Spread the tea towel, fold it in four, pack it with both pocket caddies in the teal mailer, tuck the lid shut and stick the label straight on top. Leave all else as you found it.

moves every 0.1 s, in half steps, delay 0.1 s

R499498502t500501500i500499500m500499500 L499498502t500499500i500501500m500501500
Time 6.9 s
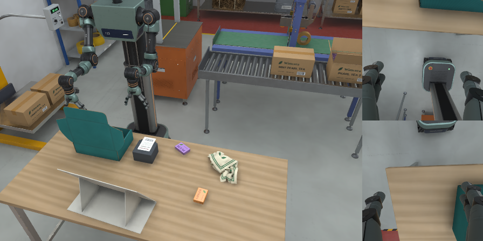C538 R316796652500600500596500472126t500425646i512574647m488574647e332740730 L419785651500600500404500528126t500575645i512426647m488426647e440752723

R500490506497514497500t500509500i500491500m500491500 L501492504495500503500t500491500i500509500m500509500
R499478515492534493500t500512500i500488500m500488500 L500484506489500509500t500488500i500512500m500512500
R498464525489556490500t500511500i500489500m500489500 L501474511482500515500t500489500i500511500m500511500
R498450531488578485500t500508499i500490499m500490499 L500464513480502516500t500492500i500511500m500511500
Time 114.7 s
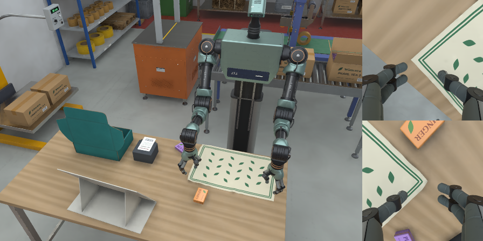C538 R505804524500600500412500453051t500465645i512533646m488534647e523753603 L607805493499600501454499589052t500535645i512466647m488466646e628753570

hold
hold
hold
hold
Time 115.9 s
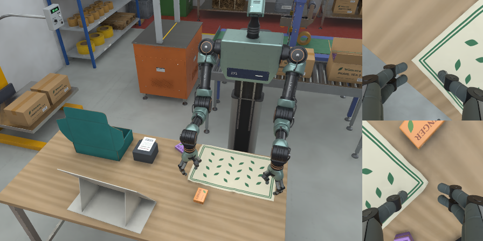C538 R504810526500600500411500454052t500465645i512533646m488534647e525754603 L606810493500600501455499589052t500535645i512466647m488466646e631753569

R504550512 L501550503498502499500
R501542509 L501542503
R501534504 L501534503
R501532503 L502530501
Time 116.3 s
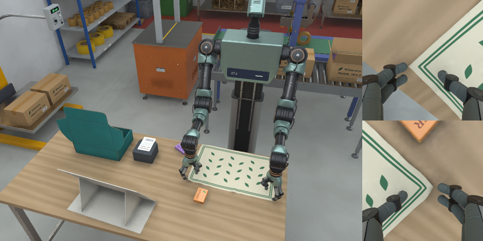C538 R504819527500600500410500456052t500465645i512533646m488534647e526755604 L606819493500600500456500590052t500535645i512466647m488466646e631753569

R501528503 L501528503
R501516503 L501516503
hold
hold
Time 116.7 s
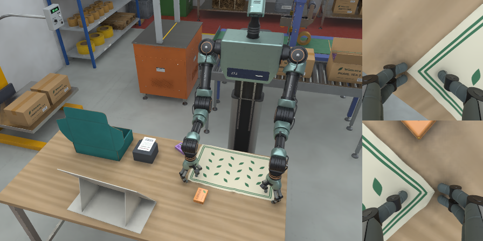C538 R504824527500600500410500456051t500465645i512533646m488534646e525755604 L606824493500600500455500590052t500535645i512466647m488466646e631752568

hold
R503502503t500504500i500496500m500496500 L499502504t500496500i500504500m500504500
R505502504t500505500i500495500m500495500 L498502506i500505500m500505500
R507502504 L497502508t500496500
R506502506t500505500i500495500m500495500 L499502508t500496500i500505500m500505500
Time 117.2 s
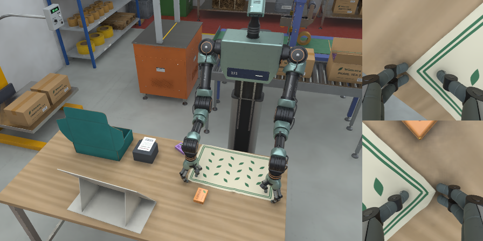C538 R505824527500600500410500456046t500468645i512530646m488532646e526755604 L606824493500600500455500590046t500532645i512469647m488469646e631752568

R508502507t500505500i500495500m500495500 L499502508t500496500i500505500m500505500
R508502507t500505500 L497502508t500496500i500505500m500505500
R506502506t500505500i500496500m500495500 L497502508t500496500i500505500m500505500
R506502506t500505500i500496500m500495500 L497502509t500496500i500505500m500505500
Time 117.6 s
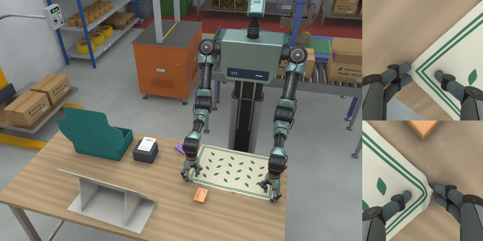C538 R506824528500600500410500456036t500474645i512525646m488528646e527756605 L605824495500600500455500589036t500528645i512474647m488475646e630753569

R507502504t500505500i500496500 Lt500496500i500505500m500505500
R507502504t500505500i500496500m500495500 L497502508t500496500i500505500m500505500
R507502504t500505500i500496500 L497502509t500496501i500505500m500505500
R507502504t500505500i500496500m500496500 L497502509i500505500m500505500
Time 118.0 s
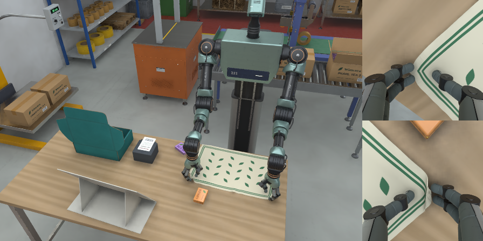C538 R507824529500600500410500456028t500478645i512521646m488524646e527756605 L605824495500600500455500589028t500524645i512478647m488480646e630753570

R507502504t500505500i500496500m500496500 L497502508t500496501i500505500m500505500
R507502504t500505500i500496500m500496500 L497502508t500496500i500505500m500505500
R507502504t500505500i500496500m500496500 L497502508t500495500i500505500m500505500
R505502504t500505500i500496500m500496500 L497502508t500495500i500505500m500505500
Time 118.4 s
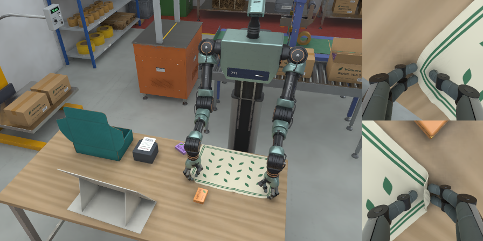C538 R508824529500600500410500456017t500484645i512516646m488519646e528757606 L604824497500600500455500590016t500518645i512485647m488486647e630754571

R504502506t500505500i500496500m500496500 L497502508t500496500i500505500m500505500
R504502506t500505500i500496500m500496500 Lt500496500i500505500m500505500
Rt500505500i500496500m500496500 L501502504t500496500i500505500m500505500
Rt500505500i500496500m500496500 Li500505500m500505500
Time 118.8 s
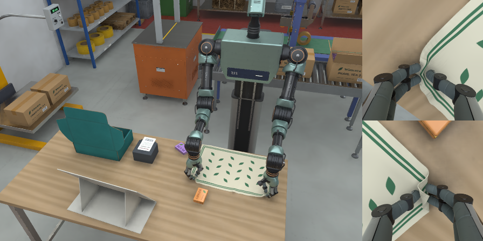C538 R509824530501600500410500456009t500488645i512512646m488516646e529757607 L603824498500600500455500590007t500514645i512489647m488491647e630755572

Rt500505500i500495500m500496500 Lt500496501i500505500m500505500
Rt500505500i500495500m500496500 Lt500496501i500505500m500505500
Rt500505500i500495500m500496500 Lt500496501i500506500m500506500
Rt500505500i500495500m500495500 Lt500495500i500506500
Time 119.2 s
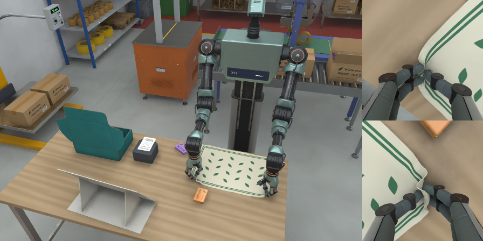C538 R509824530501600500410501456001t500492646i512508647m488512647e529757607 L603823498500600500455500589000t500510646i512495647m488496647e630755572

Rt500506500i500494500m500495500 Lt500495498i500504498m500505498
R499502502t500502499i500493499m500494500 L502502501t500490496i500508497m500509496
R499488502i500497498m500493499 L501488503t500485493i500511494m500513494
R501470504i500497498m500492499 L501468504m500513494
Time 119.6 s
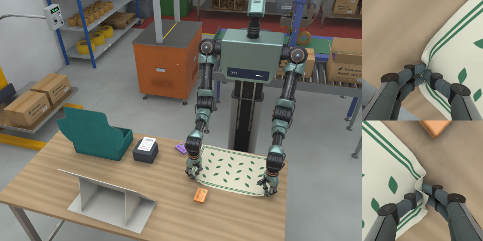C538 R509823530500600500410500456000t500491647i512507648m488510648e529757607 L604823498500600500455500590000t500510646i512496647m488496648e630755572

R504454512m500492498 L504454514
R507450523t500506497i500495498m500496498 L507450523
R508458526t500511495i500491496m500493496 L508458526
R508470522t500515493i500488495m500490495 L508470522
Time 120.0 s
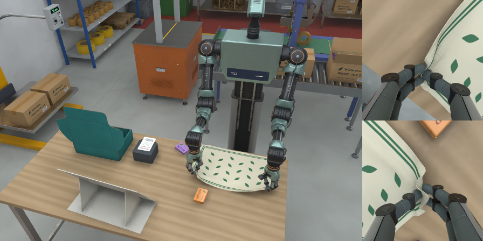C538 R510814533500600500410500456000t500490647i512507648m488507648e531759610 L605813501500600500455500590000t500509646i512496647m488497648e630758577

R504484512t500516492i500487494m500489494 L504484512
hold
hold
Rm500488495
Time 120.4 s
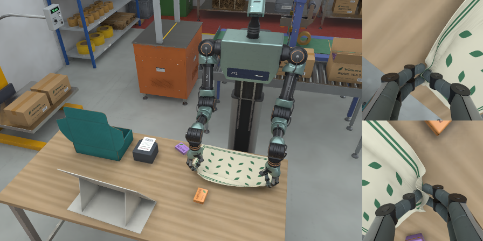C538 R511812535500600500410500456000t500490647i512507648m488507647e532760611 L605812503500600500455500590000t500509646i512496647m488497648e630758578

Rt500516493
hold
R503498503 L501496503
R503498503 L501496503
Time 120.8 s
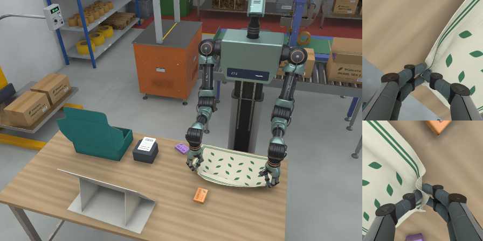C538 R511812535500600500410500456000t500490647i512507648m488508647e532760611 L605812503500600500455500590000t500509646i512496647m488497648e630758578

hold
R501498503
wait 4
R504490514491486501500 L506492515492516506500
R507484528480468502500 L510484527484534511500
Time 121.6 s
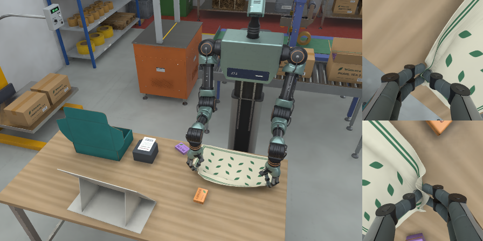C538 R511811535500600499411500454000t500491647i512507648m488508647e533761614 L605811503500600499457501590000t500509646i512496647m488497648e631759580

R512478540472456501500 L516478539477546518500
R512476546466450501500 L519476544474552521500
R513476549463446502500 L521478545472554520500
R513480549465446505500 L521482545470556520500
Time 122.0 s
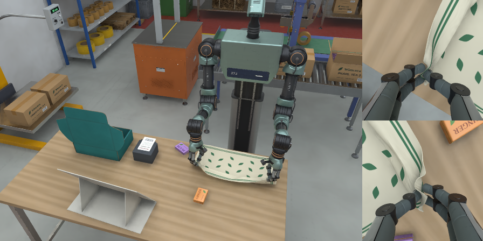C538 R514807543503597478431486429000t500491647i512507648m488507647e535767633 L608807511484597484489514598000t500509646i512496647m488497648e642766596

R516484554465448509500 L523486552467554516500
R517488563464448513500 L526488561465552511500
R520492572463448515500 L528490568461552510500
R522496573465450518500 L528494568461552510500
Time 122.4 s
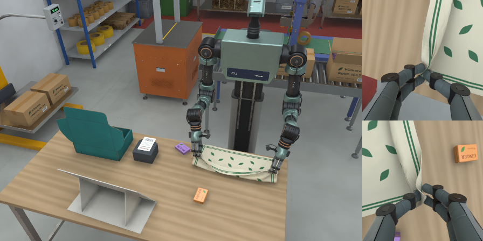C538 R517804554509589455465461415000t500491647i512507648m488507647e532767660 L613804522465589471525539589000t500509646i512496647m488497648e662767615

R523504571465452522500 L528504568462550506500
R521512568468456525500 L528512567461544502500
R519520568468456527500 L526520566458544499500
R518524565468460525500 L525524563460540499500
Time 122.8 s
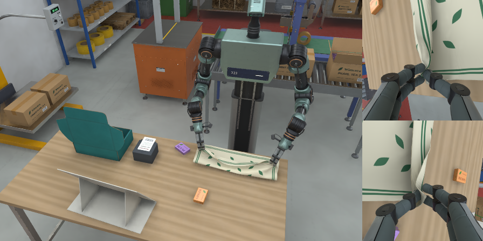C538 R522805569514577438503437422000t500491647i512507648m488507647e529758686 L618805536450578462551562560000t500509646i512496647m488497648e684757632

R517528563473468523500 L524528561466532501500
R518532559477476518500 L523534556470524502500
R517536550478482514500 L519536549474518502500
R513538542481486513500 L516536541476514502500
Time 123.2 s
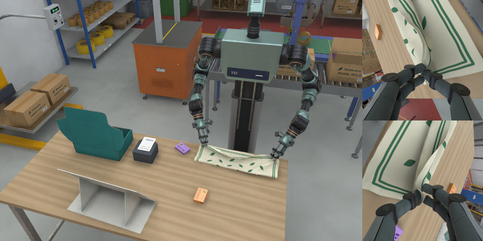C538 R526810581518568429527427437000t500491647i512507648m488507647e528749698 L623810548441568457560573533000t500509646i512496647m488497648e692749641

R507536528484492511500 L510534527480508504500
R501530509487498506500 L504530508484500503500
R497524495491502503500 L497526495489496502500
R495520490493504502500 L495522490491496501500
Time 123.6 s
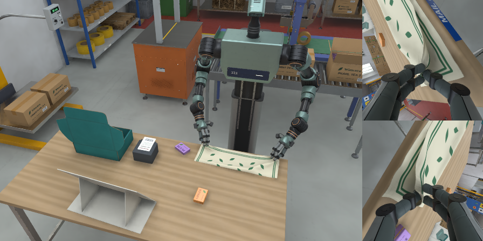C538 R528818587517560422536422448000t500491647i512507648m488507647e532746702 L625818554437560450560578518000t500509646i512496647m488497648e691747647

R496514492 L496512492496496501500
hold
hold
hold
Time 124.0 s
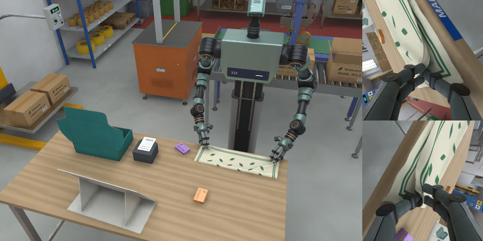C538 R527821585515558420536421450000t500491647i512507648m488507647e533748700 L624820552438557446559579517000t500509646i512496647m488497648e687749648

hold
hold
R499500496 L499500497
hold
R501500498
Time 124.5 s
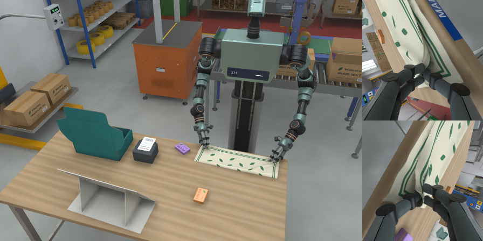C538 R527820585516558420536421450000t500491647i512507648m488507647e533748700 L624820552438558446559579517000t500509646i512496647m488497648e687749648

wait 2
Lm500512494
Rt500509495i500494496m500496497 Lt500493496i500504497m500505496
Rt500495498i500506499m500507499 Lt500505498i500491499m500491498
Rt500486499i500515499m500515500 Lt500514500i500482500m500482499
